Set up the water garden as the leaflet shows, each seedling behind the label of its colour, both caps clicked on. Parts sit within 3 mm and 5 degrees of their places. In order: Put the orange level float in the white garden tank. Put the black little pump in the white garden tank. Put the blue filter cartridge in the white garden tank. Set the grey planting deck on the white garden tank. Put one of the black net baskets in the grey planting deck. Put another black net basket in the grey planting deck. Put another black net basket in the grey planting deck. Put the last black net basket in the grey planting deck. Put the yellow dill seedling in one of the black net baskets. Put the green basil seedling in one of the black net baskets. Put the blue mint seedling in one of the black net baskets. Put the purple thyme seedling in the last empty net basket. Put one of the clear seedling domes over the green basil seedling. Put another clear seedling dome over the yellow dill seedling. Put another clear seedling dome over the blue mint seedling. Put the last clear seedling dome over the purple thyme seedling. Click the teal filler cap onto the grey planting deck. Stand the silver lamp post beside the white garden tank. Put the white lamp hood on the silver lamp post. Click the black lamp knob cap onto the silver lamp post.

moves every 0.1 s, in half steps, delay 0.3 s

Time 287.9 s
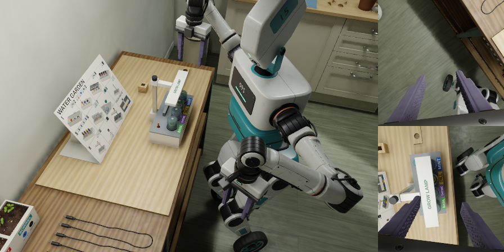C545 R517692538499600501588501453080e524654606 L550718382500600500427500568060e617684376

hold
hold
hold
hold
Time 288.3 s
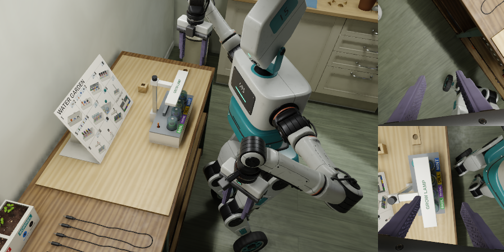C545 R518692538500600501588501453080e525654606 L550718382500600500427500568060e617684376

hold
hold
hold
hold
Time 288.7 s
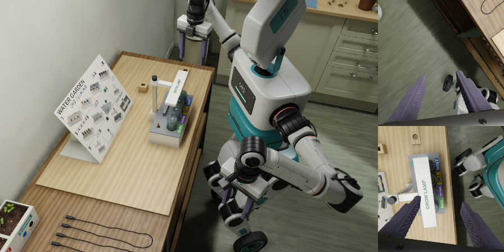C545 R518692538500600501588501453080e524654606 L550718382500600500427500568060e617684376

hold
hold
hold
hold
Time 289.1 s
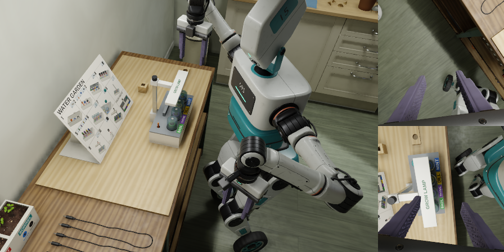C545 R518692538500600501588501453080e524654606 L550718382500600500427500568060e617684376

done
